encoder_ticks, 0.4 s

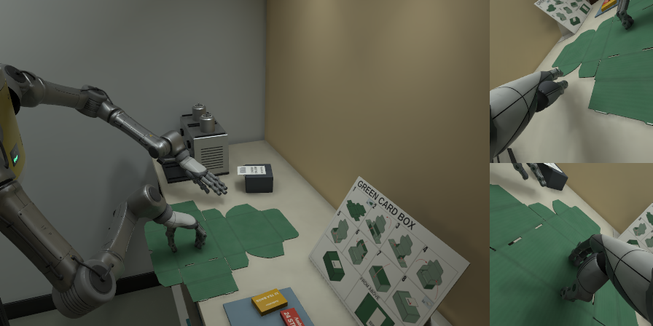R joints 26 24 -64 105 -1 -78 69, 539 -33 838, 1 0 -100, 100 10 1, 59, tips 13 14 134, 25 93 135, 7 85 134, -11 89 131. L joints 42 57 -71 92 62 -24 5, 653 273 839, 5 -5 -100, -72 69 -7, 40, tips 30 -105 101, 29 -155 104, 5 -166 110, -19 -156 105. Torso joints 841. Base. Camera 376 -1119 1651, 29 85 -43, 95 -32 -1
2349,2317,1316,3242,2034,1155,2838,59,13,14,134,25,93,135,7,85,134,-11,89,131,2530,2695,1235,3092,2757,1777,2101,40,30,-105,101,29,-155,104,5,-166,110,-19,-156,105,841,0,0,2048

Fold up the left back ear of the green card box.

2322,2322,1280,3218,1911,1204,2893,39,13,25,133,25,83,135,7,85,135,-11,89,131,2533,2694,1233,3089,2764,1776,2098,39,31,-105,101,28,-155,105,5,-166,110,-19,-156,106,840,0,0,2048
